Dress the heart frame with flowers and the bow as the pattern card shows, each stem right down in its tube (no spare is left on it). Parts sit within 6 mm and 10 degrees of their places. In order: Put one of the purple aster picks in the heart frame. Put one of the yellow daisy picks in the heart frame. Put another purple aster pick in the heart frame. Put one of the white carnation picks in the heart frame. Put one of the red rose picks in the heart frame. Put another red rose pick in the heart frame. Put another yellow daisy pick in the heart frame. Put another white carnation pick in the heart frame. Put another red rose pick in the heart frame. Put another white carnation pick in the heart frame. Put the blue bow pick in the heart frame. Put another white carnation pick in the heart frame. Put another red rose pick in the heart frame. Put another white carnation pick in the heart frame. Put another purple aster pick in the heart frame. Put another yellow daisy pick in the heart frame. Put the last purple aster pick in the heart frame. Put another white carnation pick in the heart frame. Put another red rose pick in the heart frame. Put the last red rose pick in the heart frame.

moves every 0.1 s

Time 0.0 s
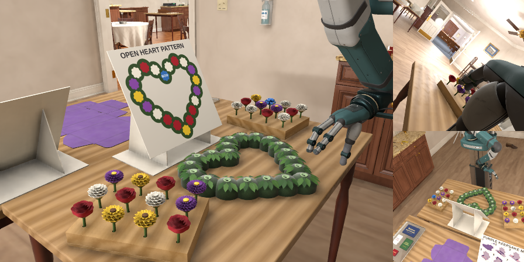C522 R576586424460588474422453459096t515488623i521606624m504606625e565489422

hold
Rm500498500
Ri498500500m500481499
Ri496500500m500456485
Ri495500500m501446462
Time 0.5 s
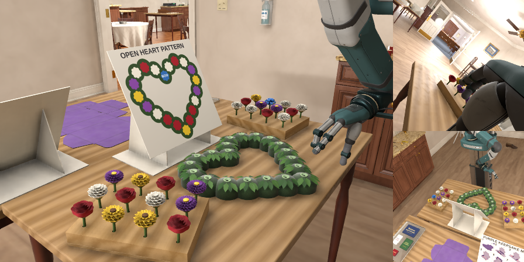C522 R576586424460588474422453459085t515488623i518605624m504571616e565489422

Rm502461457
Ri498500500m502484470
Rm501496488
Rm500499494
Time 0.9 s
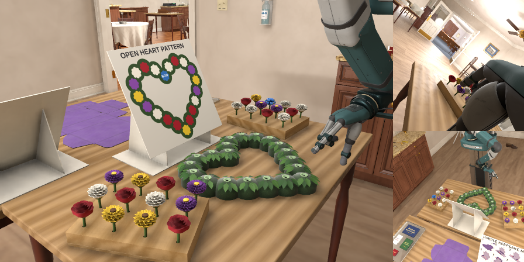C522 R576586424460588474422453459072t515488623i516605624m506544578e565489422

Rm500500495
Rm500500497 B500500504
B501500513
B502500527
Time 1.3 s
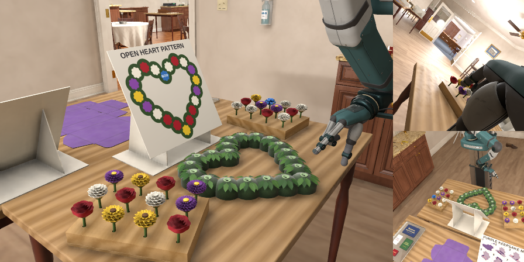C522 R577586422461588473423452457072t515488623i515606624m506544575e565489420

B502500540
B503500552
R501500499 B503500561
B504500568
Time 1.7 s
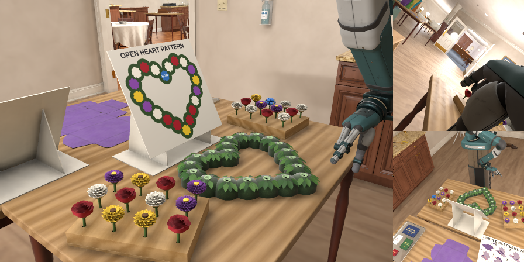C522 R582586411466588467431453445072t515488623i515606624m506544575e570489409

B504500572
B504500574
B504500574
B504500571
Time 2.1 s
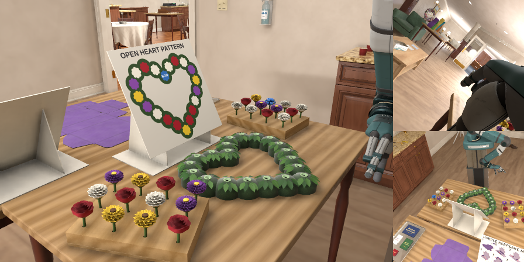C522 R592586399474588460445453431072t515488623i515606624m506544575e580489394

B504500565
B504500558
B503500548
B502500536
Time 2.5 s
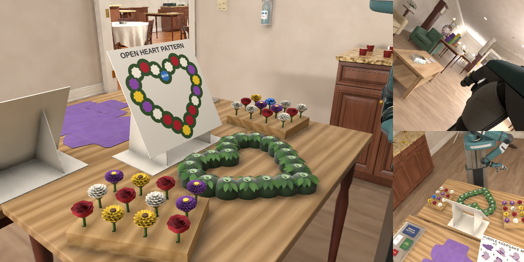C522 R600586391481588456457453423072t515488623i515606624m506544575e591489384

B501500523
B500500510
R499500501
hold
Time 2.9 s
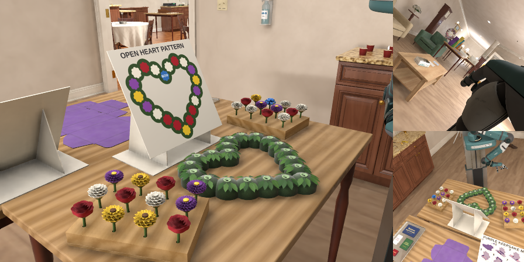C522 R602586390482588456460453422072t515488623i515606624m506544575e593489382

hold
hold
R495502492502500499500t500504501i500496501
R489504482504501499500t500512501i500489501
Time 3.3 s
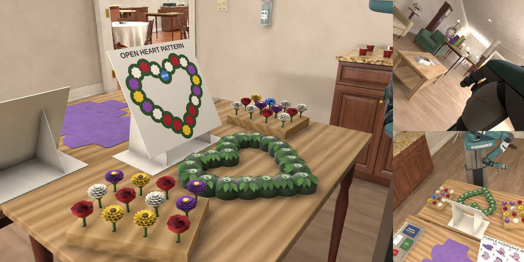C522 R600586388483589458459454421068t515490624i516602625m506544575e593487382

R478504471506502498500t500512501i500487501
R468502464508504497500t500513500i500487500
R459498466509506496500t500506500i500494500
R453494473509508496500t500506500i500495500
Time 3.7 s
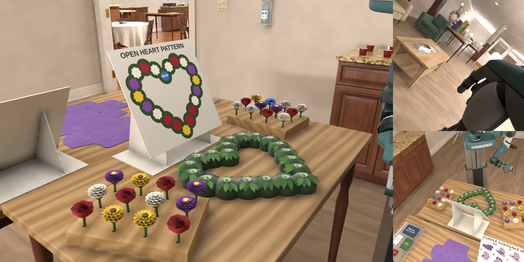C522 R585587374484594469451466420047t515504624i516588625m506544575e587470382

R450490482508510496500t500505500i500495500m500500499
R448488489507511496500t500512500i500488500m500500497
R447486497506511496500t500501500i499500500m500499500
R446484504506511496500m500500501
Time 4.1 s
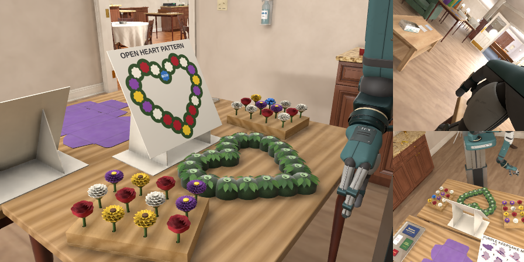C522 R563582370487597481437477426037t515511624i515582625m506543573e576453389

R446483511505512497500
R448483516505512497500i500502500
R451483521504511497500
R452482525504512497500
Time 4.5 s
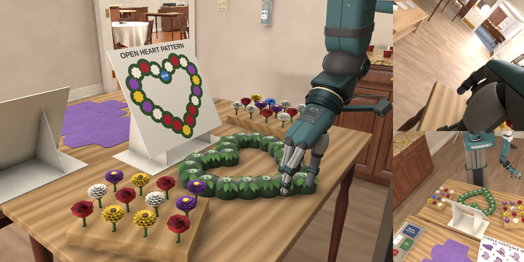C522 R544576376489599489425484435042t515508624i515586625m506544574e566440401

R454483529504512496500
R456483532503512497500
R459482536503512497500
R461482538503511497500
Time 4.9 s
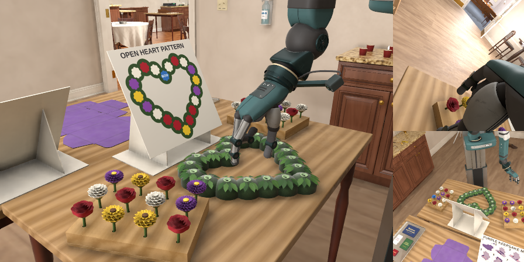C522 R523567391494600495413492451042t515508624i515586625m506544574e560431415

R464482541503511497500
R467482543502511497500
R470482545502511497500
R473483545502511497500
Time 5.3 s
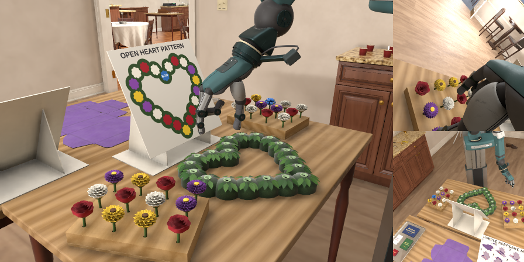C522 R510560409498600499406498466042t515508624i515586625m506544574e557423429

R480487536501509498500
R487492525501506499500
R494495514
hold
